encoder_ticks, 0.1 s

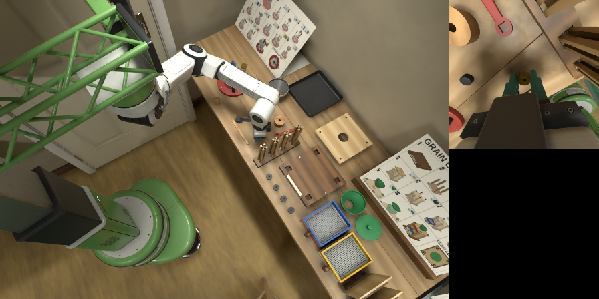R joints -40 61 106 102 -58 -82 -31, 687 -135 32, 0 0 -100, -61 -79 0, 26. Torso joints 510. Base. Camera 295 -491 1203, 19 32 -93, 80 -60 -4
1591,2738,3253,3209,1393,1110,1698,26,510,0,0,2048

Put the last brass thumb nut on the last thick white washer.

1590,2770,3217,3256,1356,1065,1680,0,510,0,0,2048
